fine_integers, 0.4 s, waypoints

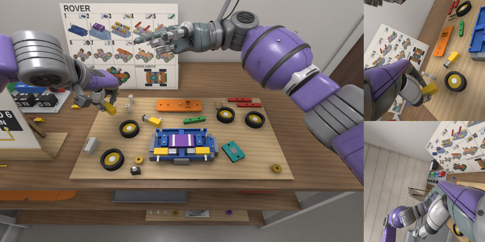R 542 63 1092, -72 67 20, 58 73 -35, 52, tips 15 1 124, 15 92 125, 7 44 75, -10 41 66. L 531 219 907, 9 28 -96, -86 51 7, 4, tips 15 -32 124, 16 -60 125, 7 -44 65, -10 -42 57. Base. Head 0 50. Camera 179 0 1252, 64 0 -77, 0 -100 0
54237,6302,109225,-7290,-11674,-3203,5173,1485,123,12420,1464,9240,12513,662,4353,7456,-991,4050,6586,53074,21889,90680,-14215,25415,2964,447,1537,-3237,12373,1618,-6001,12485,650,-4368,6495,-1006,-4179,5670,0,0,0,11,8738

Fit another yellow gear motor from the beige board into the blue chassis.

54217,6312,109286,-7291,-11728,-3195,5132,1487,132,12423,1467,9180,12504,662,4385,7413,-994,4061,6535,52692,20807,93581,-10027,25524,3520,0,1839,-5844,11361,2050,-3418,11290,653,-4469,6308,-1007,-4325,5535,-7,0,-1,14,8727
